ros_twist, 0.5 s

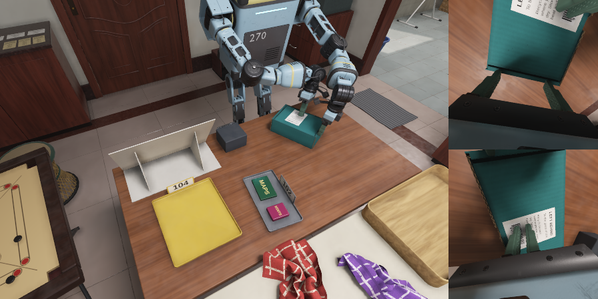R 431 41 97, 16 -27 -95, 49 -82 32, 12. L 564 75 95, -10 -6 -99, -51 86 0, 89. Base. Camera 1210 -723 916, -63 26 -73, 40 92 -2

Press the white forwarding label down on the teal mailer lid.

right_twist: {linear: {x: -0.011, y: 0.021, z: 0.018}, angular: {x: 0.00, y: 0.00, z: -0.04}}
right_gripper: {position: 0.049}
left_twist: {linear: {x: 0.000, y: 0.000, z: 0.000}, angular: {x: 0.00, y: 0.00, z: 0.00}}
left_gripper: {position: 0.090}
cmd_vel: {linear: {x: 0.000, y: 0.000}, angular: {z: 0.000}}
